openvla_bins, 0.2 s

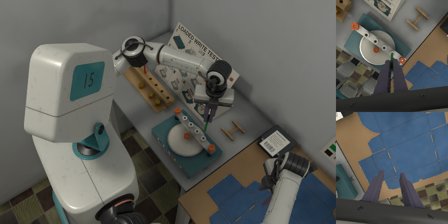R 327 283 970, -2 55 84, 11 83 -54, 40. L 153 24 1093, -2 56 83, 99 13 -7, 7. Base. Camera 1997, 2 -56 -83

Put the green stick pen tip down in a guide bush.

128 128 128 128 128 128 79 127 137 135 126 128 128 10 128 128 128
